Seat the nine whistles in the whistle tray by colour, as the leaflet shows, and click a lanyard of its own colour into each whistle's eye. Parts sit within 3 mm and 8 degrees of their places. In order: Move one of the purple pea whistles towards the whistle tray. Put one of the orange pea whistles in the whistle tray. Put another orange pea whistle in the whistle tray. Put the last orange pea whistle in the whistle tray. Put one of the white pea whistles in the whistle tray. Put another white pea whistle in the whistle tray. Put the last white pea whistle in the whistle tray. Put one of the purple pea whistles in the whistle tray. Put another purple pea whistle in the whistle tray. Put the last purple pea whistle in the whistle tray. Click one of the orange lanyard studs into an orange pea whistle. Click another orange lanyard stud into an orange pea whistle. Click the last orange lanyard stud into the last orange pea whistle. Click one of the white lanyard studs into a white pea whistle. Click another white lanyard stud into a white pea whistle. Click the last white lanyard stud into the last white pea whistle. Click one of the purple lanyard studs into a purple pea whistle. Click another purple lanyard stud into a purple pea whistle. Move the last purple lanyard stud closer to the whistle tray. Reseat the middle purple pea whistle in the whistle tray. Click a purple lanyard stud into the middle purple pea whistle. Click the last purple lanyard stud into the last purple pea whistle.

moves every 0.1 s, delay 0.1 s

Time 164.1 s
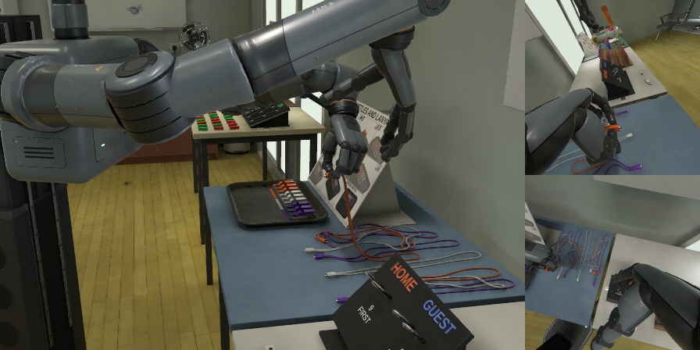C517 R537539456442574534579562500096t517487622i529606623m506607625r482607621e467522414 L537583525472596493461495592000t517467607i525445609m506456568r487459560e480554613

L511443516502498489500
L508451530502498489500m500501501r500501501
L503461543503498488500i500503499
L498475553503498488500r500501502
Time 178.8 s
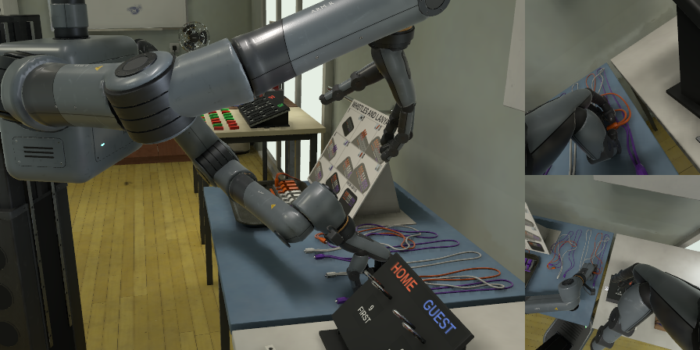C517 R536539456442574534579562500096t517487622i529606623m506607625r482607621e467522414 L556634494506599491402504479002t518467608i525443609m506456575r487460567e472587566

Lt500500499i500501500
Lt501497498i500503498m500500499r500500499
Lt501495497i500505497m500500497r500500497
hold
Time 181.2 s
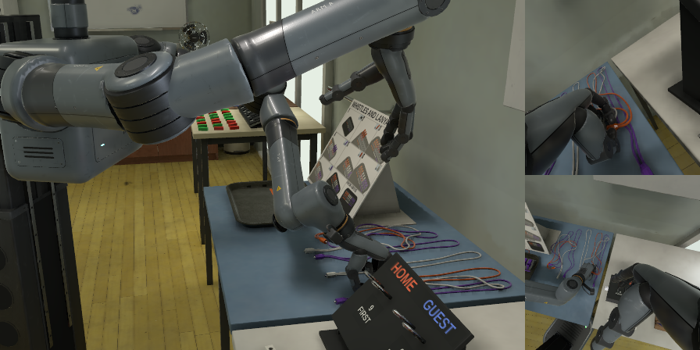C517 R537539456442574534579562500096t517487622i529606623m506607625r482607621e467522414 L555633495506599491402504479000t517466607i525445609m506456565r487458558e501544570

L498463499500498500500e504479506
L493451500501493500500e504473505
L482452504502486500500e503476503
L464467508503478501500e502487498
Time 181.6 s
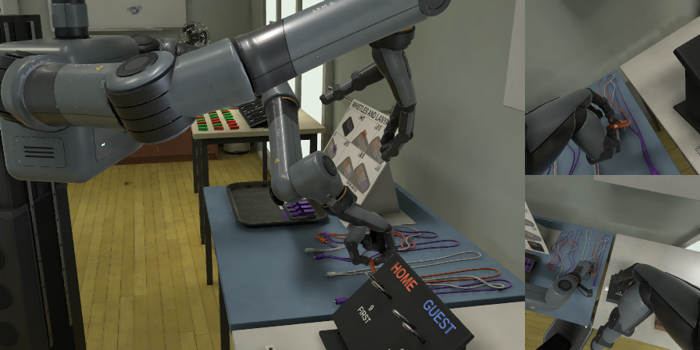C517 R537539456442574534579562500096t517487622i529606623m506607625r482607621e467522414 L554618495506599491403504475000t517466607i525445609m506456565r487458558e502535573

L451485512504473502500e501498493
L449495513505472502500
L453505512504472502500
L460521509503474503500
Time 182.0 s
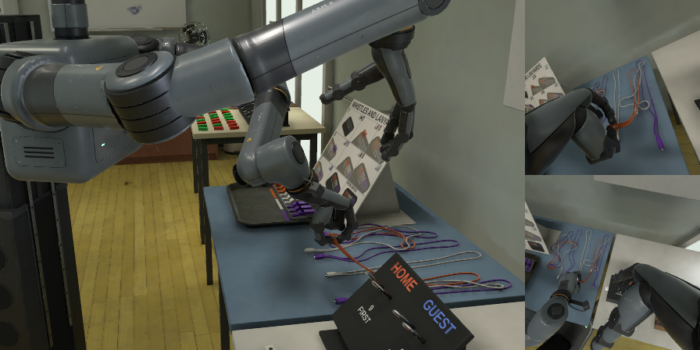C517 R536539456442574534579562500096t517487622i529606623m506607625r482607621e467522414 L534609501506600498422504437000t517466607i525445609m506456565r487458558e503533572

L471534506503478503500e496527483
L485544503502487502500e495526483
L496544501501495501500e494523487
L499533500
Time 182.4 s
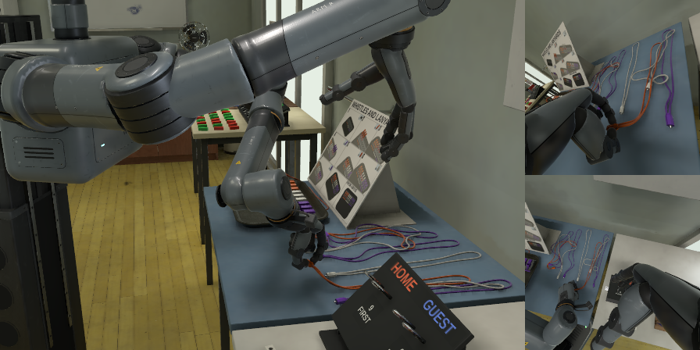C517 R537539456442574534579562500096t517487622i529606623m506607625r482607621e467522414 L523625503503600502441504419000t517466607i525445609m506456565r487458558e501543566

L499521500
L499513500
L500507500
hold
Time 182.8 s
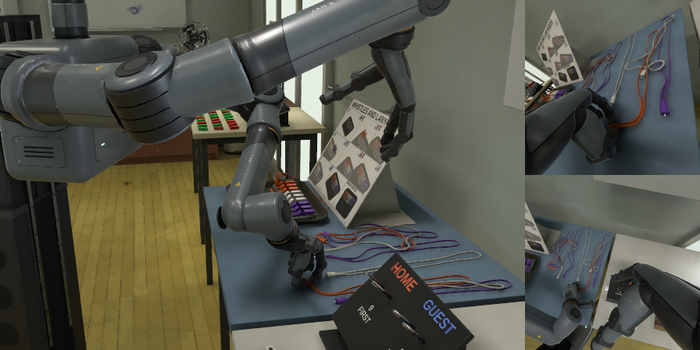C517 R536539456442574534579562500096t517487622i529606623m506607625r482607621e467522414 L523634503503600503441504419000t517466607i525445609m506456565r487458558e499549563

L500501500
hold
hold
L496498503
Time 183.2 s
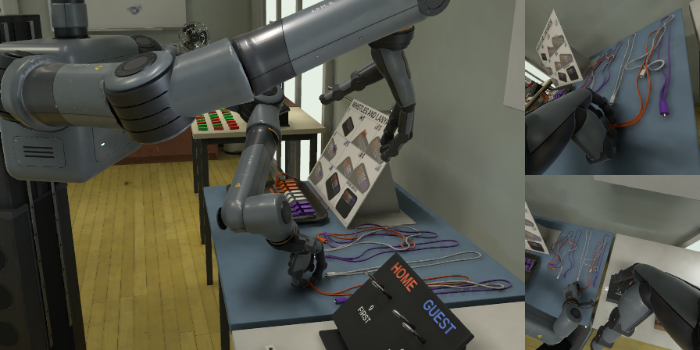C517 R536539456442574534579562500096t517487622i529606623m506607625r482607621e467522414 L523634503503600502441504419000t517466607i525445609m506456565r487458558e499550563

L491495507
L487497510
L484501511
L487503509
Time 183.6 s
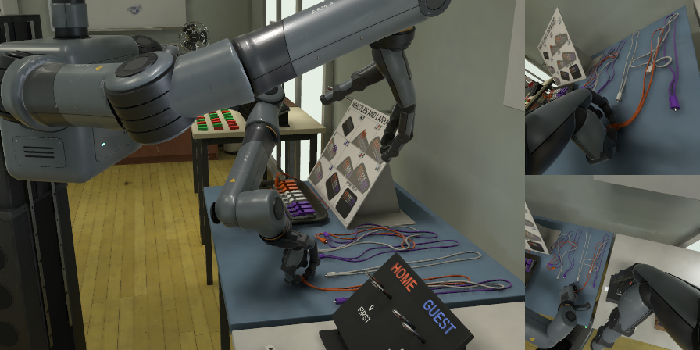C517 R537539456442574534579562500096t517487622i529606623m506607625r482607621e467522414 L519633506503600502441504419000t517466607i525445609m506456565r487458558e499549566

L493503505
L497503502
hold
hold
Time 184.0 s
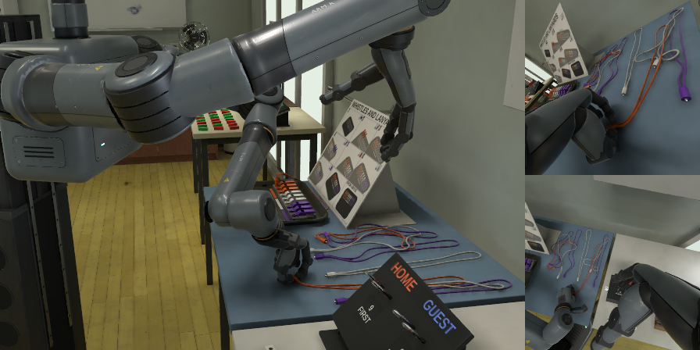C517 R537539456442574534579562500096t517487622i529606623m506607625r482607621e467522414 L516634508503600502441504419000t517466607i525445609m506456565r487458558e499550569

hold
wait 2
Lt501497499i500504498
Lt500499500i500502500
Lt500501500i500499500
